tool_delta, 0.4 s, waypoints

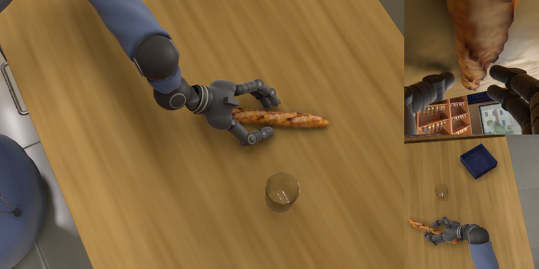R 123 1426 634, 80 60 5, 9 -21 97, 46, tips 0 -35 176, 15 34 178, -15 34 178. Camera 1454, -2 92 38, 100 2 0

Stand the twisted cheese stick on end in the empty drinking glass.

R503500502501500500488t500508498i500494499m500494499
